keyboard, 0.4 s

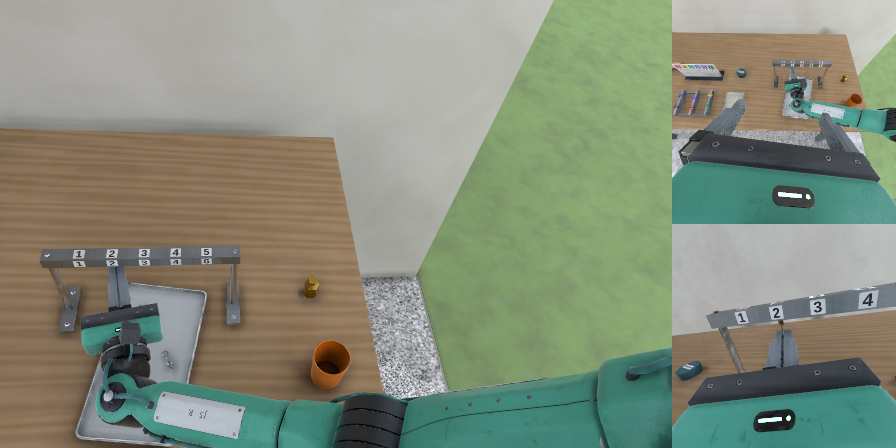R -233 781 489, -31 -10 95, 95 0 31, 1. L -219 443 101, -12 63 77, 99 14 4, 110. Camera 902, 13 77 63, 99 -16 0

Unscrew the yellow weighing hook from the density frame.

R> s2 e4 x1 L> s1
